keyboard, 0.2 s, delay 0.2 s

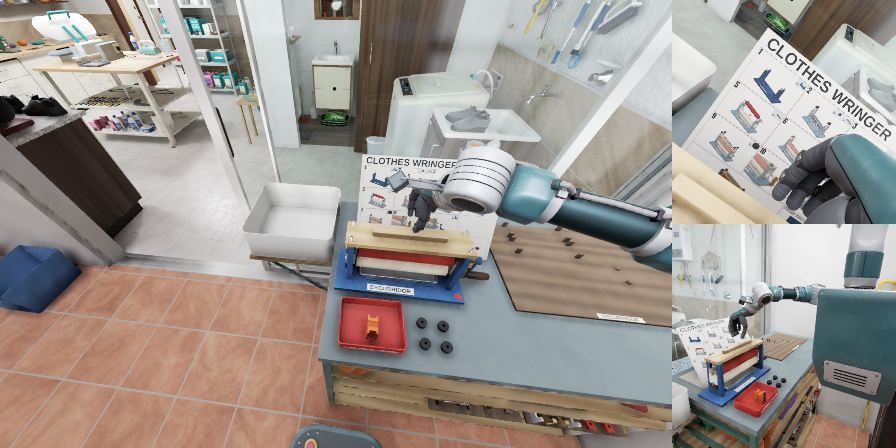R 180 379 379, -4 100 5, 9 -5 99, 33, tips 15 22 124, 21 70 125, 4 71 125, -12 71 122, -27 73 109. Base. Camera 623, 0 72 69, 100 0 0

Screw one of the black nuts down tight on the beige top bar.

> x1 index 0 1 1
